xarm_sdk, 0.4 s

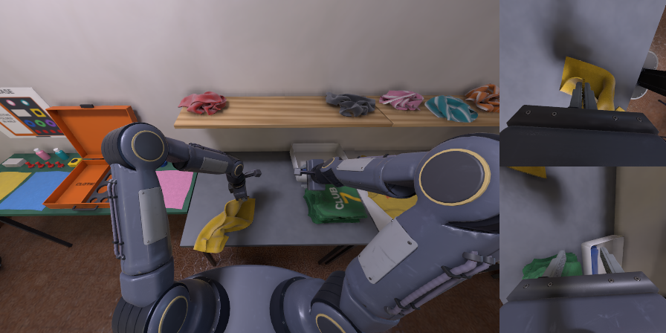R 490 -228 220, 57 11 -81, 82 1 57, 66. L 458 25 105, 1 -19 -98, -99 -12 1, 3. Base. Head 0 48. Camera 52 -1 771, 67 0 -74, 0 -100 0
right.set_servo_cartesian([489.9, -228.0, 220.3, 144.8, -5.0, 94.3])
right.set_gripper_position(513)
left.set_servo_cartesian([457.7, 24.7, 104.7, 179.2, -10.9, -82.8])
left.set_gripper_position(25)
base.move(0.0, 0.0, 0.0)
head.move(0.1, 47.9)

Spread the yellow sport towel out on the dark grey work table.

right.set_servo_cartesian([489.8, -227.7, 220.4, 144.8, -5.0, 94.3])
left.set_servo_cartesian([469.3, 74.8, 128.9, 179.6, -19.8, -88.5])
left.set_gripper_position(0)
base.move(0.0, 0.2, 0.0)
head.move(0.3, 47.9)
